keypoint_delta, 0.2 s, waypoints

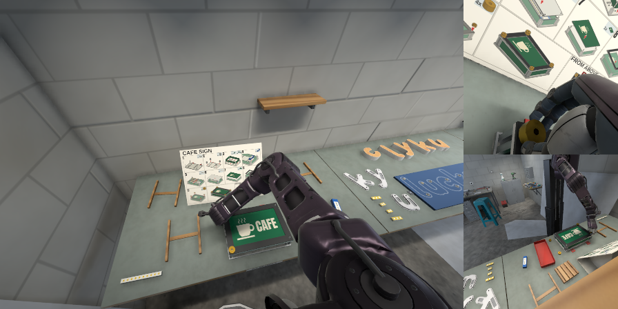R -31 708 375, 0 100 -1, 24 1 97, 19, tips 12 25 104, 20 57 105, 5 56 105, -8 34 49, -18 34 44. Base. Head -28 42. Camera 1607, 0 67 74, 100 0 0

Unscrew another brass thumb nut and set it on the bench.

R500499500513500516482499487t501508498i499494498m500495498r500501499l500501498
